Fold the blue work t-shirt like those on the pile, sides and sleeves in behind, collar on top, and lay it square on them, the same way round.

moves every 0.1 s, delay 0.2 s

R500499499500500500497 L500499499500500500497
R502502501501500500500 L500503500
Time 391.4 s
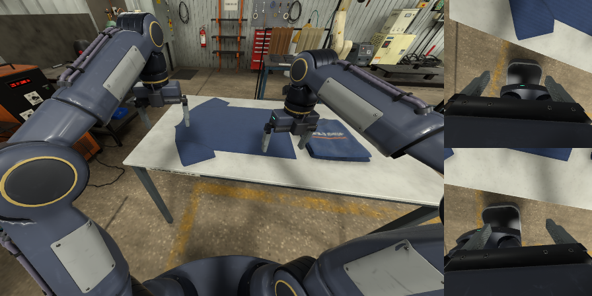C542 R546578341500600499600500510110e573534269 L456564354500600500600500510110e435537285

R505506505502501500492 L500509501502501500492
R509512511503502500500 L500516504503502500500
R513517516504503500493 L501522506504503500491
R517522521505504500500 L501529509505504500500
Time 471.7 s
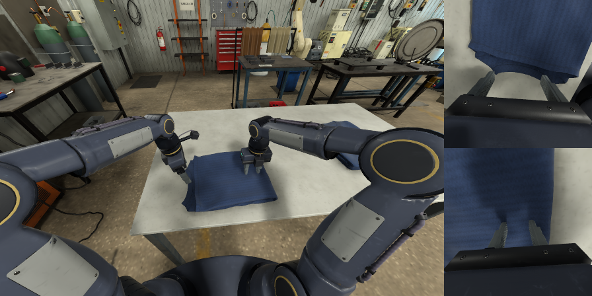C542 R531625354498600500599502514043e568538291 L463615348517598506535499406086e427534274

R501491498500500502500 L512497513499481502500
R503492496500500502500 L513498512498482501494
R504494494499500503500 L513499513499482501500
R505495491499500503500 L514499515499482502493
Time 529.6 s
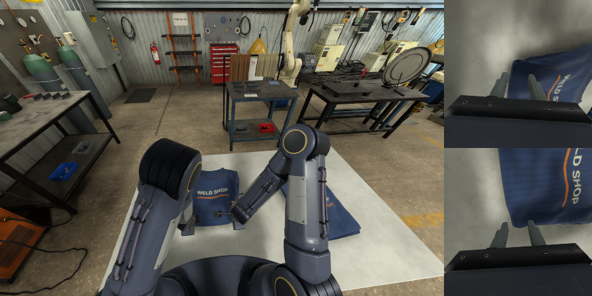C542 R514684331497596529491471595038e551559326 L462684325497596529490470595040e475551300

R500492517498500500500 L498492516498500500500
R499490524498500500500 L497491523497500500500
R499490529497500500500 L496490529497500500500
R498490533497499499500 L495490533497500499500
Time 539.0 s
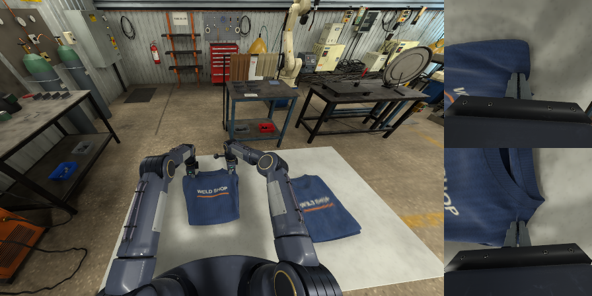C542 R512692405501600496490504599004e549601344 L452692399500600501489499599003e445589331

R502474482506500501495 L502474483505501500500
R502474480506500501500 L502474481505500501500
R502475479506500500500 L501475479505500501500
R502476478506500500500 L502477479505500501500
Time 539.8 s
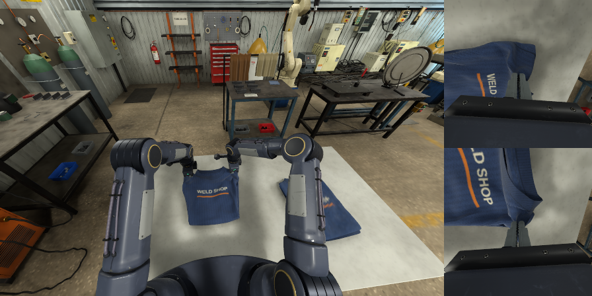C542 R513673391498599514490486599003e560573333 L453673385499599514490486598003e445563318

R502478478505500500500 L502477478505500501500
R502477478506500501500 L502477478505500501500
R502477478506500501500 L502477478505500501500
R502477478505500500500 L502477479505500500500
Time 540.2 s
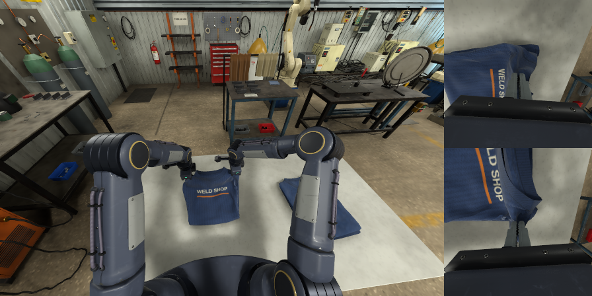C542 R514662381498597523490477597003e563558322 L454662375497597523490477597003e445548304

R502477478505500500500 L502478479506500500500
R502477478506500501500 L501477478506500501500
R503478478506500501500 L502477477506500501500
R503478477505500500500e508484474 L502478477505500501500
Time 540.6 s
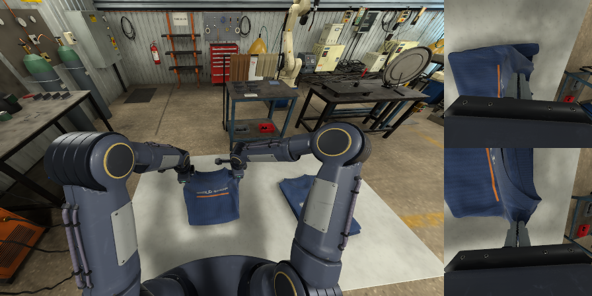C542 R515653373497595530491470595003e565551314 L455653367497595530490470595003e445542295

R502477477506500500500e508485473 L502478477505500501500
R502478477506500500500e506484471 L502478477506500501500
R501478477506499501500 L502478477506500501500
R502479476505500501500 L502479476506500500500
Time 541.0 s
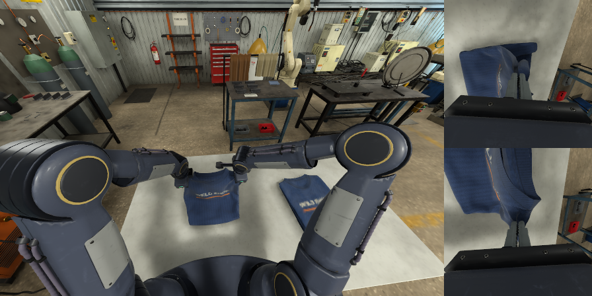C542 R516643363496592539491461591003e568541299 L456643357496592539491461592003e445533277

R503479477505500500500 L502479477506499500500
R502480478505500500500 L502480478505499501500
R502482479505500500500 L502481479505500501500
R502485481504500501500 L502485482504500501500
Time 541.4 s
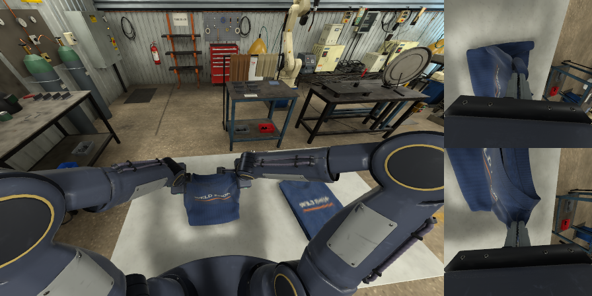C542 R517635355495589546491454588003e570537288 L457635348496589546491454588003e442530266

R501488485504500501500 L502488485503500501500
R501491489 L501491489503500501500
R501493492501500500500 L500494492
hold
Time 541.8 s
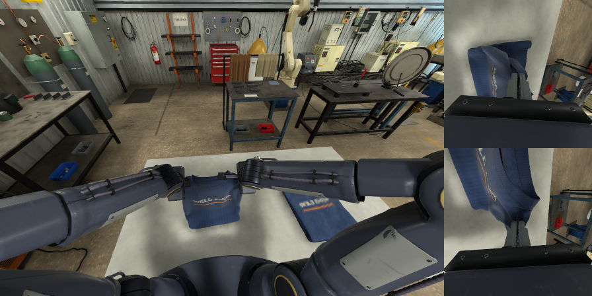C542 R518628346494585552492448585003e572534275 L458628340495585552491448585003e433530254

hold
hold
R500499499501500500500 L500499499
L500499499501500500500
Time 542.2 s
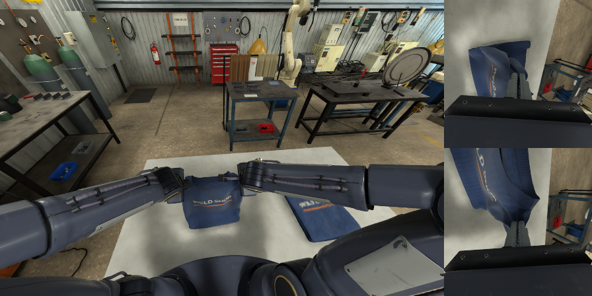C542 R518627345494585552492447585003e573534273 L458627339494585552491447585003e432530253

hold
R500500499
hold
hold
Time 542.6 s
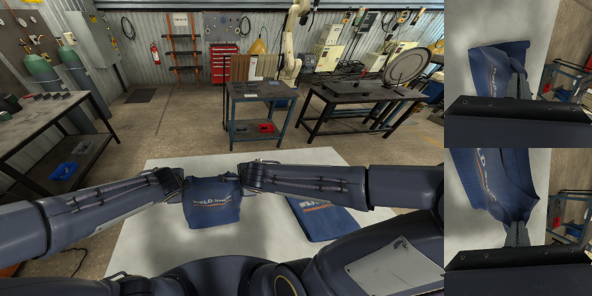C542 R518627345494585553492447584003e573534273 L458627339494585553491447584003e432530253

R500499499
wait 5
R500499500
L500499500 B499500500
R500499501 L500499501 B498500500
R500499501 L500499501 B497500500
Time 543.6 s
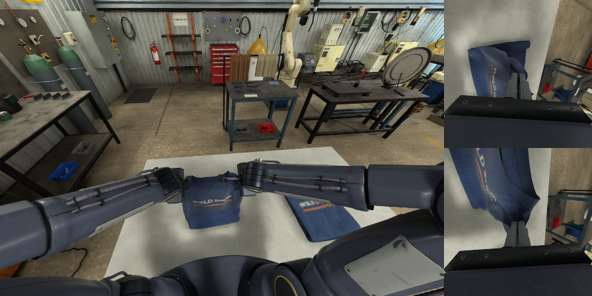C542 R518627345494585553492447584003e573534273 L458627339494585553491447584003e432530253

R500500502 L499499502 B496500500
R499500503 L499499503 B496500500
R499499504 L500499504 B495500500
R499499505 L500499505 B494500500
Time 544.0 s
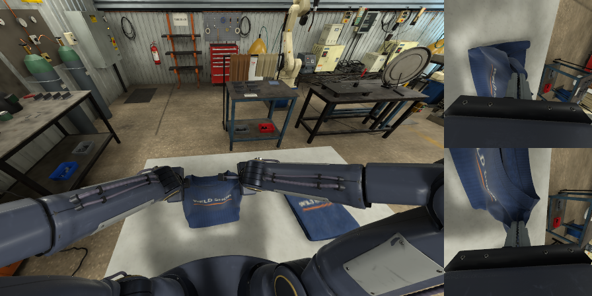C542 R518627346494585553492447584003e573534275 L458627340494585553491447584003e433530253

R500499505 L499499505 B494500500
R499499506 L499499506 B493500500
R499499507 L499499507 B492500500
R499499507 L499499507 B491500500
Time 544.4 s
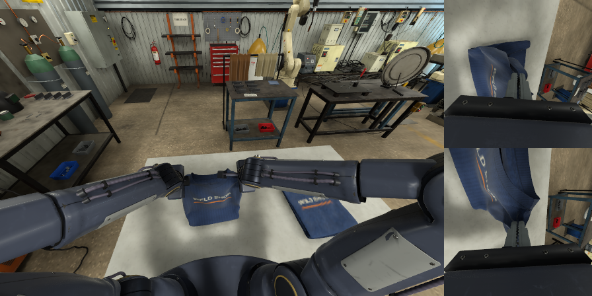C542 R518627349494585553492447584003e572535277 L458627343495585553491447584003e435530255

R499499507 L499499507 B491500500
R499500508 L498499509 B490500500
R499499509 L498499510 B490499500
R499499510 L499499510 B489499500
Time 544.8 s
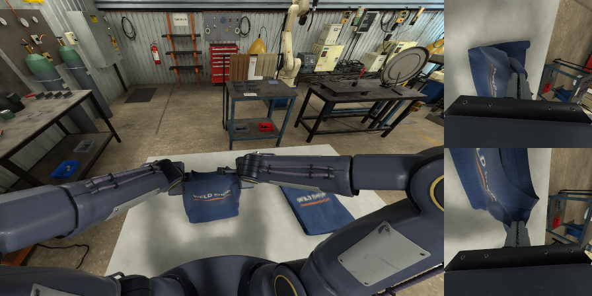C542 R517627353494585553492447584003e572535280 L457627347494585553491447584003e437530258

R499499510 L499499510 B489500500
R498499511 L498500510 B488500500
R497499512 L498499511 B487500500
R499499512 L499499512 B487500500
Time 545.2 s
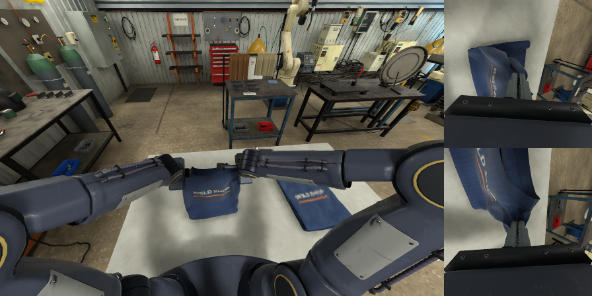C542 R517627357494585553492447584003e571536284 L456627351494585553491447584003e440530261

R499499512 L498499513 B486500500
R498499513 L498499514 B486500500
R498499513 L498499513 B485500500
R498499513 L498499513 B485499500
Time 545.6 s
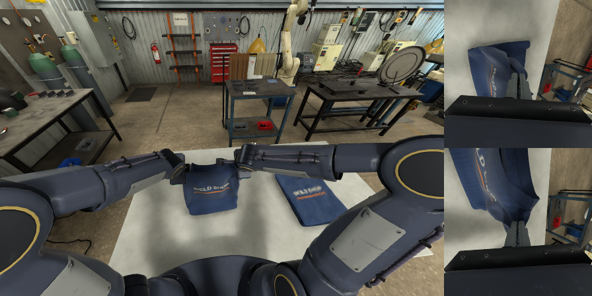C542 R516627364494585553492447584003e570537288 L456627358494585553491447584003e442530266

R498499515 L498499514 B484499500
R499499515 L498499514 B484500500
R498499515 L498499515 B484500500
R497499515 L497499515 B484500500
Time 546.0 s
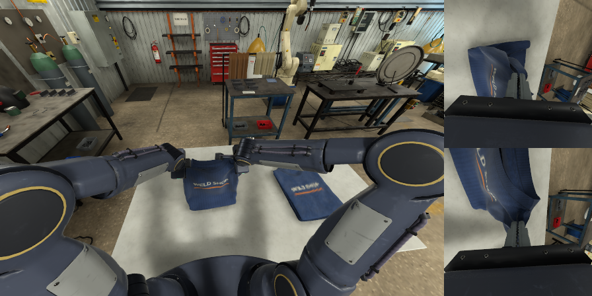C542 R515627370494585553491447584003e569538293 L455627363494585553491447584003e443531271

R498499516 L498499516 B483500500
R498499515 L498499515 B483500500
R498498515 L498499515 B483499500
R498499517 L497499517 B482499500
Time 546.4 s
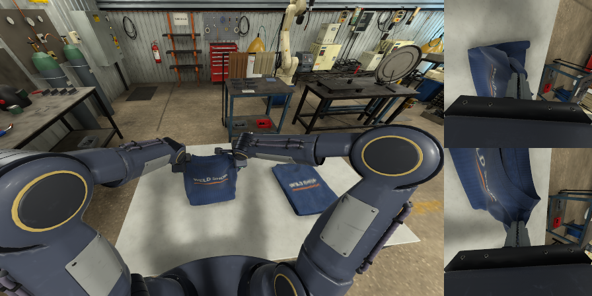C542 R514627377494585553491447584003e567541298 L454627371494585553491447584003e445533277

R498499517 L498499517 B482500500
R497499516 L498499516 B482500500
R497498516 L497499516 B483500500
R498499516 L497499517 B483500500
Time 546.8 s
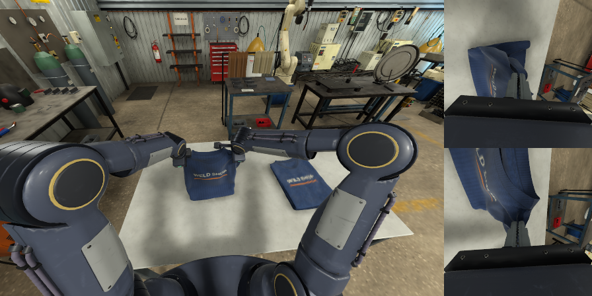C542 R513627385494585553492447584003e566543303 L453627379494585553491447584003e445535282

R498500517 L498499517 B482500500
R498499516 L498499515 B482499500
R498499516 L497499516 B482499500
R498498517 L498499517 B482500500
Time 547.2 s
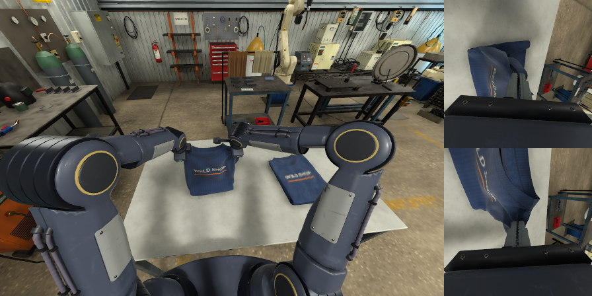C542 R512627392494585553492447584003e565545308 L453627385494585553491447584003e445537287

R497499517 L498499517 B482500500
R497499516 L497499516 B483500500
R498499515 L498499515 B483499500
R498499516 L498499516 B483499500
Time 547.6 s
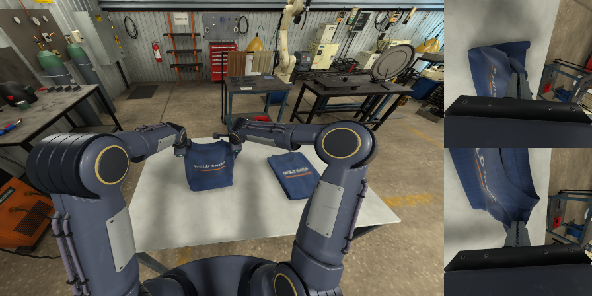C542 R512627399494585553491447584003e563549313 L452627393494585553491447584003e446540293

R498499516e497511514 L498498515 B483500500
R498498515e497511513 L498499515 B483500500
R498499515e496511512 L497499516 B483500500
R498499514 L498499514 B484500500
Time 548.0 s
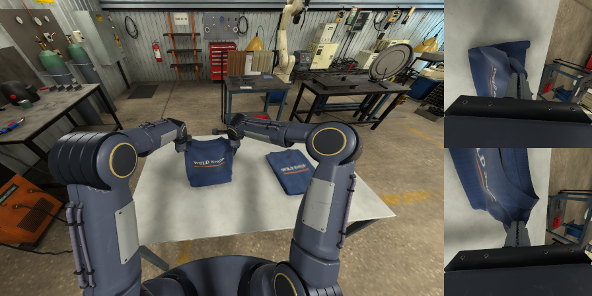C542 R511627407494585553491447584003e562554318 L451627401494585553491447584003e446544299

R498499515 L498499514 B485500500
R498499514 L498499514 B485499500
R498499514 L498499514 B485499500
R499498512 L499498512 B486500500
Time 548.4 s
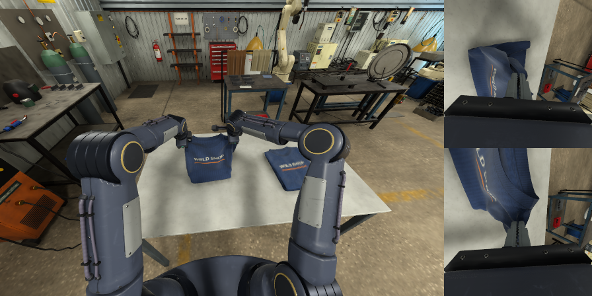C542 R510627413494585553491447584003e560556322 L450627407494585553491447584003e446547303

R498499512 L498499512 B486500500
R498499513 L498500513 B486500500
R498499511 L498499511 B487500500
R498499511 L498499511 B487500500
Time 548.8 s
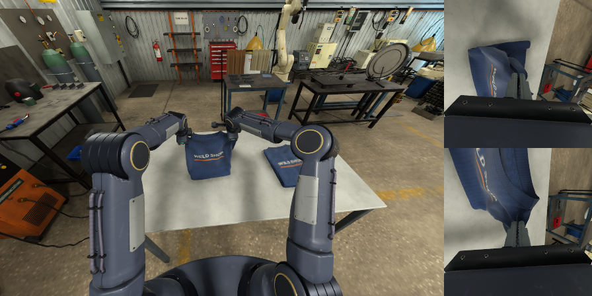C542 R509627419494585553491447584003e558560326 L449627413494585553491447584003e446551308

R498499510 L498498511 B488500500
R499498510 L498499510 B489500500
R499499510 L499499509 B489500500
R499499509 L499499509 B490499501
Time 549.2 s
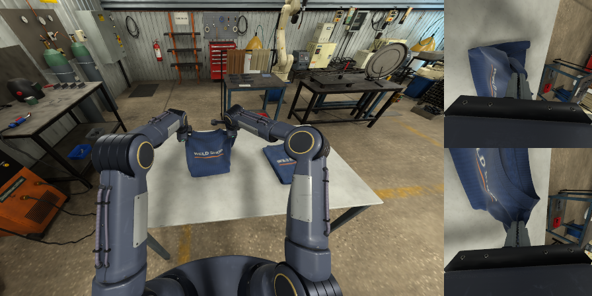C542 R508627425494585553491447584003e555564329 L448627419494585553491447584003e446555312

R499499507 L499498507 B491499500
R499499508 L499499508 B491500500
R499500507 L499500507 B492500500
R499499505 L498499505 B493500500
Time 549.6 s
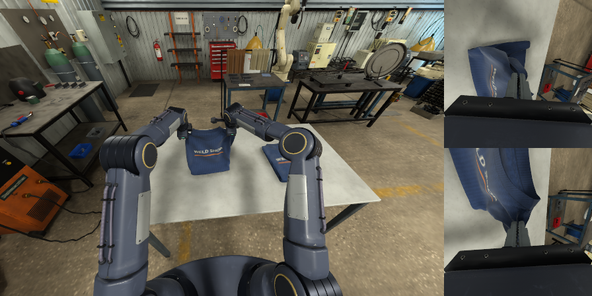C542 R508627428494585553491447584003e553567331 L448627422494585553491447584003e446558314

R500499506 L499499505 B493500500
R500499505 L500499505 B494500500
R499498503 L499498504 B495500500
R499499503 L499499503 B496500500
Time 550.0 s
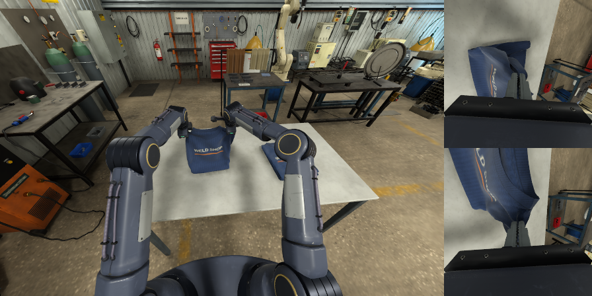C542 R508627431494585553491447584003e551569333 L448627425494585553491447584003e446561317

R499500503 L499500502 B496500500
R499499501 L500499502 B497500500
R500498500 L500499501 B497500500
R500498500
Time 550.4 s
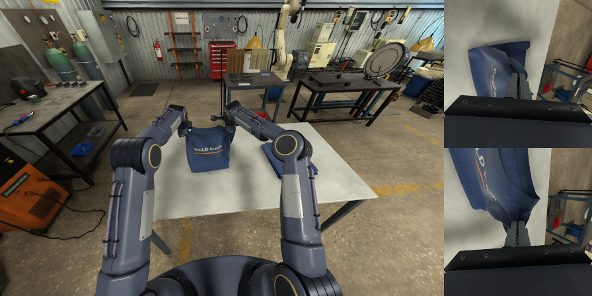C542 R507627433494585553491447584003e550571334 L447627427494585553491447584003e446563318

hold
hold
hold
hold
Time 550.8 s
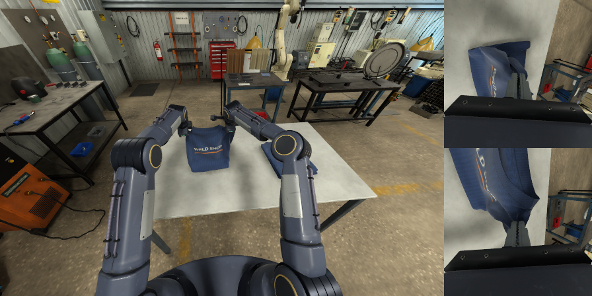C542 R507627433494585553491447584003e549572334 L447627427494585553491447584003e446563318

hold
hold
hold
hold
hold
